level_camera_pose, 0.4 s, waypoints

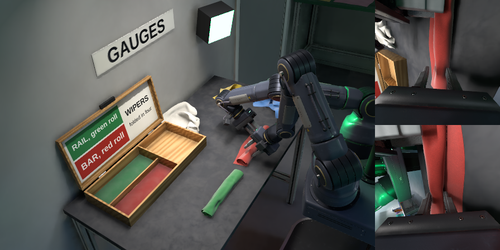R 255 1038 1231, 66 61 -44, -51 79 34, 28. L 204 1026 1114, -50 80 33, 66 60 -45, 40. Base. Camera 1068, -4 62 79, 100 7 0
R564759558566561456449579534028 L551756529450580533566560455040 B500500500

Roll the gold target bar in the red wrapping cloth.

R564759558566561456449579534007 L549759530449579534566561455040
